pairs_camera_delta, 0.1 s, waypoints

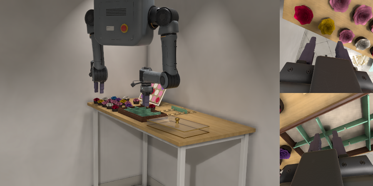R 39 74 2302, -1 99 17, 32 16 -93, 30. L -301 -13 2565, -2 99 16, 73 12 -67, 50. Base. Camera 1299, 1 -99 -16

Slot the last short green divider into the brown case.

R: position x=+30 y=-1 z=+10 rotation rx=-0.1 ry=+9.3 rz=+1.6 | L: position x=+0 y=-1 z=+0 rotation rx=+0.3 ry=-0.7 rz=-0.2 | base forward=+0 left=+0 turn_left=+0.0
